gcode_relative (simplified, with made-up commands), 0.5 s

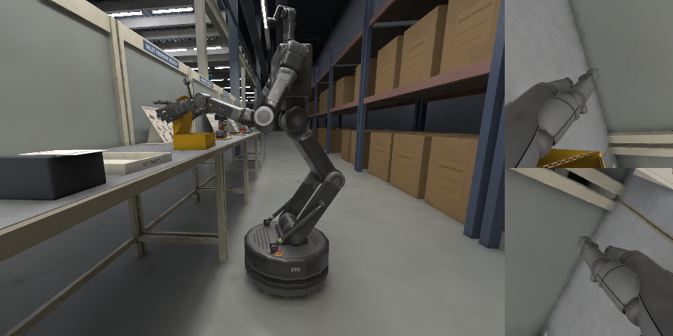R 641 -124 1031, 54 84 6, 76 -47 -45, 0, tips 64 96 80, 23 80 105, 5 85 111, -14 78 106, -32 68 91. L 634 110 1032, 60 -80 6, -73 -51 45, 0, tips 64 -96 80, 23 -81 105, 5 -84 111, -13 -79 106, -32 -69 92. Base. Camera 272 1313 938, -5 -98 -18, -100 6 -2

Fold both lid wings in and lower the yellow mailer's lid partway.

T1 G91 G1 X1.9 Y-2.9 Z0.5 A0.0 B0.2 C-2.3 S0.0
T2 G91 G1 X-3.0 Y-5.6 Z-0.3 A0.5 B-0.8 C-1.7 S0.0
